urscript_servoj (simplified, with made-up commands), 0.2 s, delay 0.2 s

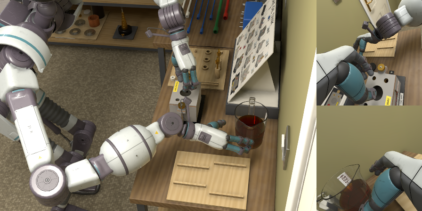R joints 82 56 -58 108 18 -46 129, 878 -228 943, 58 65 -49, 75 -67 0, 116, tips 22 -11 153, 30 126 155, 6 126 154. L joints 144 33 -108 113 86 -46 35, 671 -69 1025, -2 0 -100, -63 77 1, 34, tips 21 -31 153, 34 -85 155, 9 -86 154. Torso joints 380. Base. Camera 934 -1412 2238, -19 69 -70, 98 20 -7
right: servoj([1.4261, 0.9765, -1.0041, 1.8847, 0.3186, -0.8054, 2.2470])
right: rq_move(6)
right: set_thumb([0.022, -0.011, 0.153])
right: set_index([0.030, 0.126, 0.155])
right: set_middle([0.006, 0.126, 0.154])
left: servoj([2.5072, 0.5779, -1.8898, 1.9743, 1.4982, -0.7952, 0.6051])
left: rq_move(182)
left: set_thumb([0.021, -0.031, 0.153])
left: set_index([0.034, -0.085, 0.155])
left: set_middle([0.009, -0.086, 0.154])
set_torso([0.380])
set_base([0.000, 0.000, 0.0000])

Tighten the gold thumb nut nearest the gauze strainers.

right: servoj([1.4270, 0.9775, -1.0038, 1.8854, 0.3202, -0.8056, 2.2465])
right: rq_move(5)
right: set_thumb([0.021, -0.010, 0.153])
right: set_index([0.030, 0.127, 0.155])
right: set_middle([0.006, 0.127, 0.154])
left: servoj([2.5515, 0.4695, -1.9110, 2.0037, 1.2780, -0.9424, 1.1391])
set_base([0.000, 0.000, -0.0002])
